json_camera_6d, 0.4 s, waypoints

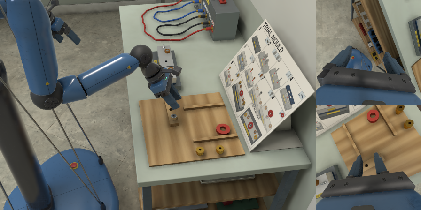R 65 -13 1284, 53 66 53, -18 70 -69, 35. L -378 -275 1503, 42 44 79, 83 18 -53, 94. Base. Camera 968, 0 -72 -69
{"right": {"position": [0.065, -0.013, 1.284], "rotation": [0.826, -0.269, -0.495, -0.184, 0.702, -0.688], "gripper": 0.035}, "left": {"position": [-0.378, -0.275, 1.503], "rotation": [0.380, -0.878, 0.291, 0.826, 0.180, -0.535], "gripper": 0.094}, "base": [0.000, 0.000, 0.000]}

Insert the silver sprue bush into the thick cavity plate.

{"right": {"position": [0.065, 0.016, 1.274], "rotation": [0.818, -0.433, -0.379, 0.032, 0.692, -0.721], "gripper": 0.035}, "left": {"position": [-0.378, -0.276, 1.503], "rotation": [0.380, -0.878, 0.291, 0.826, 0.180, -0.535], "gripper": 0.094}, "base": [0.000, 0.000, 0.000]}
